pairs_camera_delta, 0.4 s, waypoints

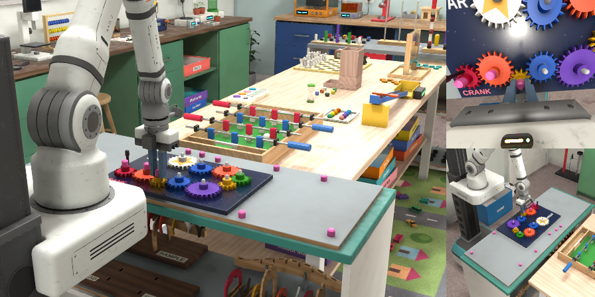R -173 62 1529, 0 94 34, 87 17 -46, 17. Base. Camera 637, 0 -94 -34

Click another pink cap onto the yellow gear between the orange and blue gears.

position x=+0 y=-3 z=-1 grip=+12 | base forward=+0 left=+0 turn_left=+0.0
